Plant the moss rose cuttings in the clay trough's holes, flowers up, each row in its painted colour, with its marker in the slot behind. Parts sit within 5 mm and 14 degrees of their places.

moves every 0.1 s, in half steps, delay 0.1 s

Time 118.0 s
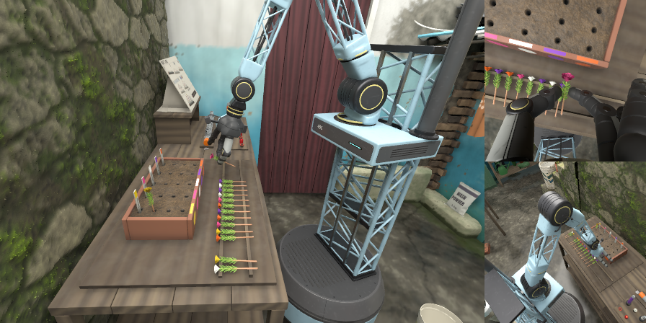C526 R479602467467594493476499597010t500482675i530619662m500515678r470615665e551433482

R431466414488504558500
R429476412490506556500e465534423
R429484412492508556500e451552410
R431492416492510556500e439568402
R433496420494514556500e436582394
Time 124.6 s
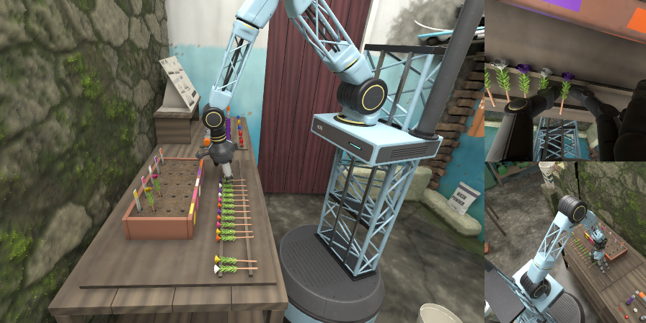C526 R489629471520598507477498597015t500480676i530625657m500518678r470621661e525457468

Rt500504500m500496500
Rt500501499i500499501m500498499r500503497
Ri500497502r500502498
Rt500502499i500496503m500497499r500501499
Ri500497503r500501499
Ri500495504r500501499
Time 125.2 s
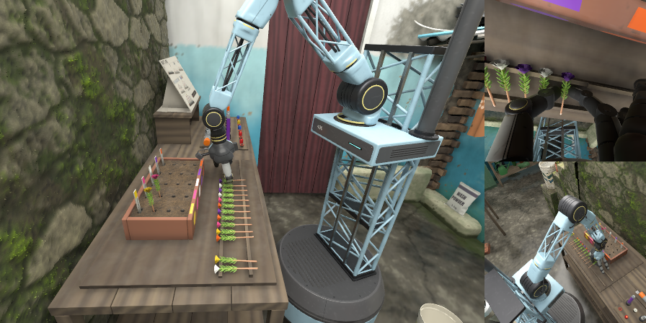C526 R489629471520598507477498597011t500481675i530621660m500515678r470618663e525457469

Ri500495504
Ri500496503
R500500502i500498502
R500486502500500504500
R498468500498500510500
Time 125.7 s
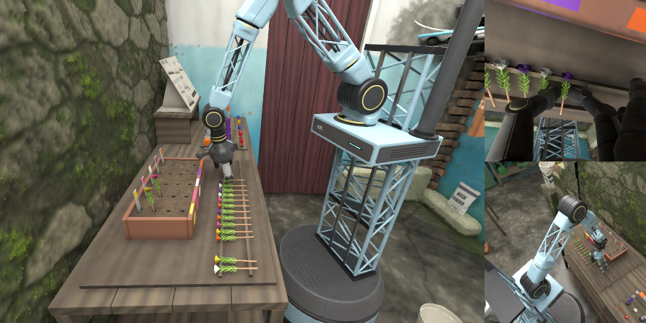C526 R489628471519598507477498597010t500481675i530617664m500515678r470616664e526456469

R488440496495500526500i500502498
R476422493495500542500
R456412489492498554500
R435412482490498560500i500499501
R413418477490498562500
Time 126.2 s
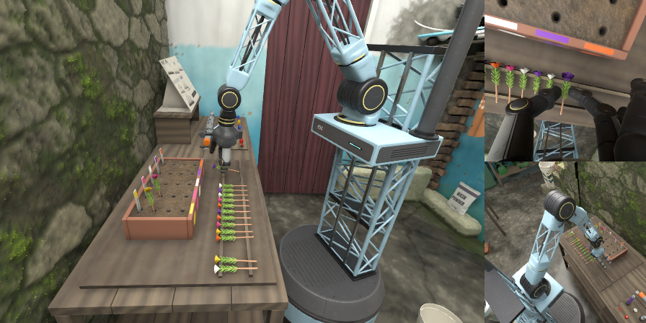C526 R479609468481598500477495597010t500481675i530619662m500515678r470616664e545438472

R401428475490496562500
R393440472488496562500i500500499
R387450474486496564500i500502498
R395464474486500562500i500501499
R409480475488504558500i500499501
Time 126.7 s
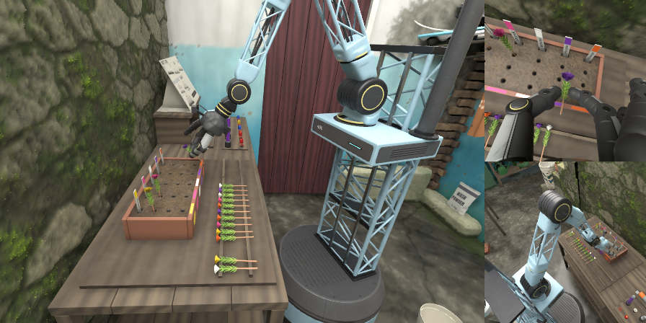C526 R450592461433574490478493597010t500481675i530618662m500515678r470616664e546437477

R423492475488508556500
R439506482490512554500
R454516486492514552500
R472520491494514544500
R486520496497512534500e440574454
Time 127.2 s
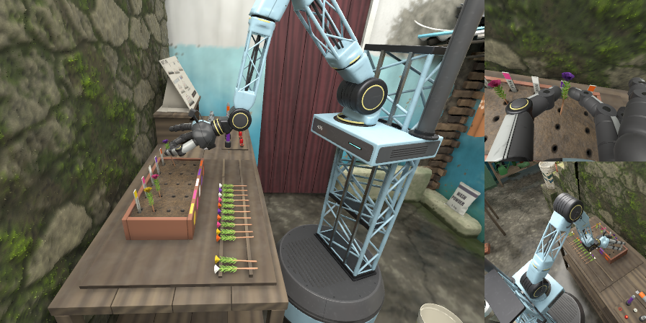C526 R435592457408537494490493599010t500481675i530616664m500515678r470616664e527454468

R494514500497508520500e463550469
R498510498
hold
hold
hold
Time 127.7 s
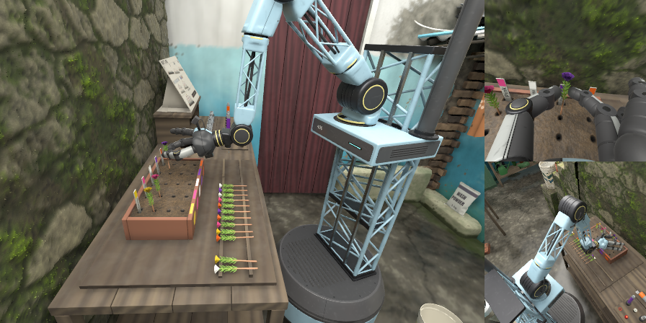C526 R434594457404529497494493600010t500481675i530616664m500515678r470616664e523460464

hold
R500510500502498502500
R502520500
R502532500
R502538500
R502540500
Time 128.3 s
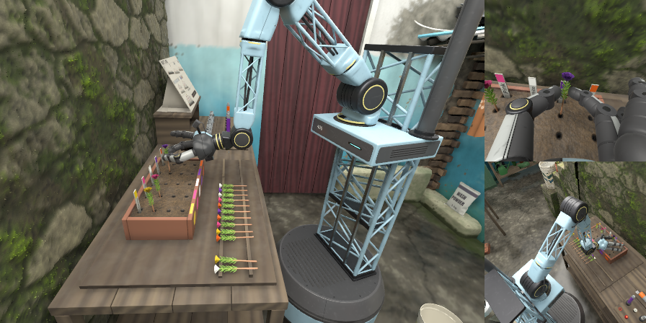C526 R435599457404528496494492600010t500481675i530616664m500515678r470616664e518466463

R502540500
R502530502
R502520502
R500510500
hold
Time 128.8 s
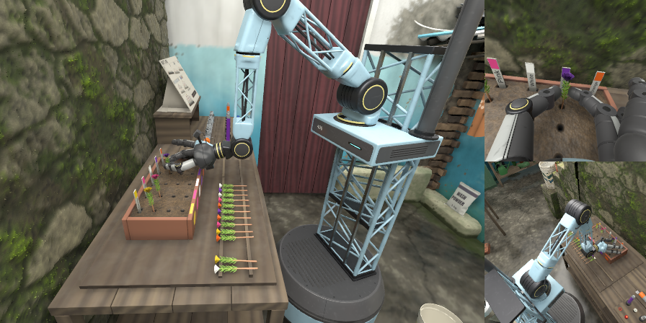C526 R435607457404528496494492600010t500481675i530616664m500515678r470616664e514472462

hold
hold
Rt500501500m500499500r500502499
Rt500501500m500499500r500501500
Rt500499500m500501500
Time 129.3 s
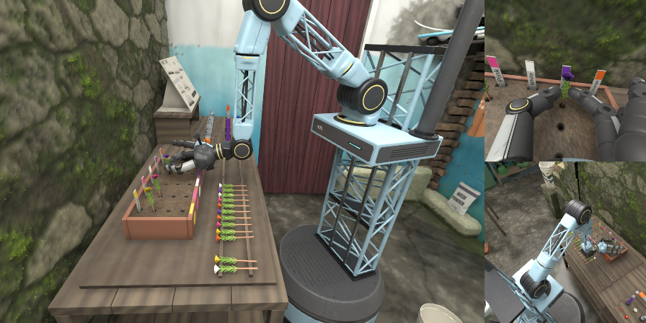C526 R435607457404528496494492600011t500481675i530616664m500515678r470617664e514472462

hold
Rt500498500m500502500
Rt500498500
Rt500497500m500503500
Ri500504497m500504500r500504497
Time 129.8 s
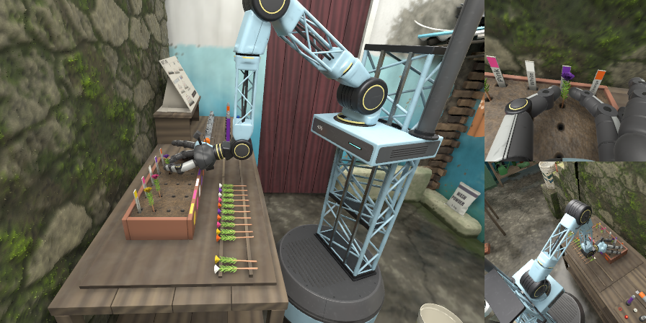C526 R435607457404528496494492600014t500479676i530616664m500517678r470616664e514472462

Ri500506495r500506495
Ri500507494r500506495
R506498500i500505495r500505495
R516494503i500504497
R530484503500500496500r500503497
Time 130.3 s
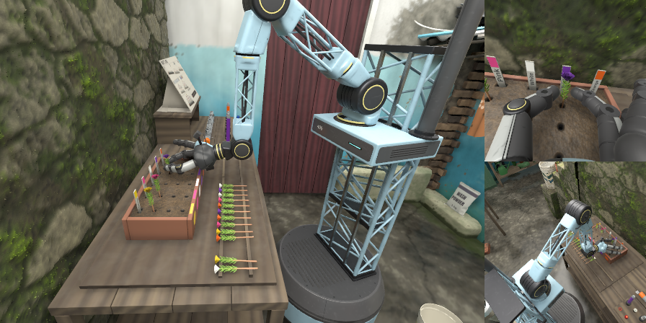C526 R436607457404528496494492600020t500477676i530623658m500521678r470622660e515472462

R544474504498500490500r500503497
R548468504497498480500r500503497
R546476504493498466500r500503497
R548486504492496454500t500502500m500498500r500505495
R556498504494496448500t500501500i500498501m500497499r500505496
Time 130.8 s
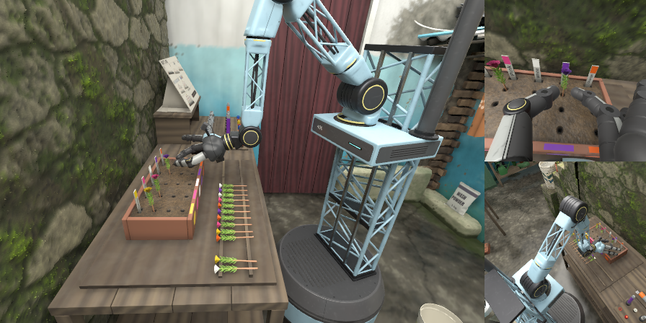C526 R446601458409542494492496600020t500477676i530625657m500521678r470619662e524458467

R564506506496496446500i500500499m500498500r500506495
R570518506498498442500t500501500i500499500m500497499r500505496
R576528507500498440500t500500501i500502499m500500501r500504496
R580536507502500440500t500501500i500500501m500498500r500501499
R582542507504500438500i500501500m500501500r500502498
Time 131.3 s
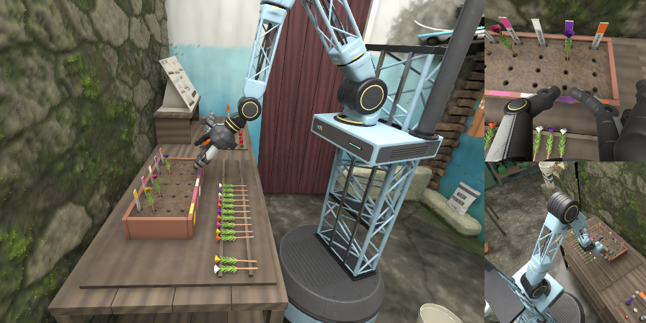C526 R463605459439578491490504599016t500479676i530624657m500518678r470623659e540441477

R578544505506500436500r500504497
R570546504508500436500m500501500
R556544504510500436500r500502498e468534447
R544540503512500438500e454548448
R530530503514500444500e449552456
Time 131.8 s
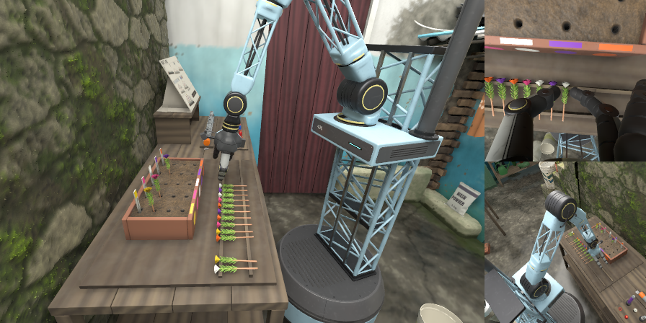C526 R484617460488599496494504600016t500479676i530624658m500519678r470625657e539443471

R514522500511500456500e453550468
R504512500507500472500e467536479
hold
hold
hold
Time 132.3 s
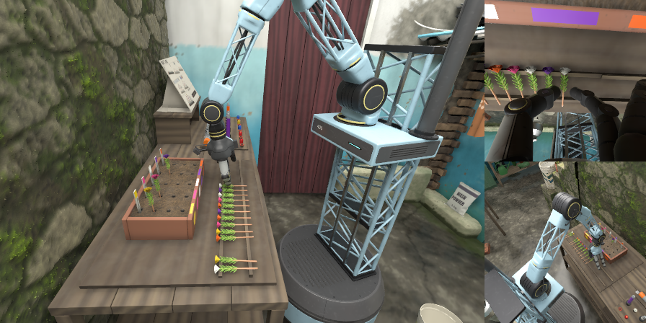C526 R489622461520598503494498600016t500479676i530624658m500519678r470625657e530453464

R500502500
hold
hold
R500502500
hold
